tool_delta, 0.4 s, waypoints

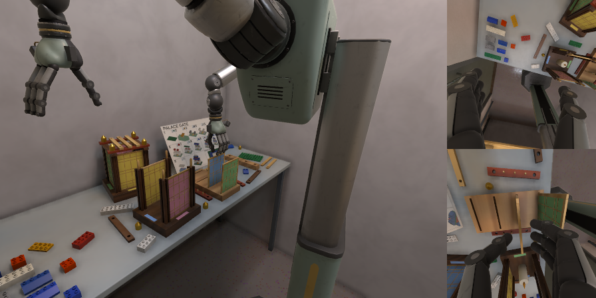R -16 390 1047, 7 100 -6, 77 -9 -63, 31, tips 0 -25 145, 23 23 147, 0 23 147, -23 23 147. L -379 107 571, -1 100 1, 46 0 89, 126, tips 0 76 145, 23 -74 147, 0 -74 147, -23 -74 147. Base. Camera 604, 1 34 94, 100 -4 0

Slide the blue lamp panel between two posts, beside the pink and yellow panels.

R503500520500500501500t500500500i500500500m500500500r500500500 L500500500 B500500500
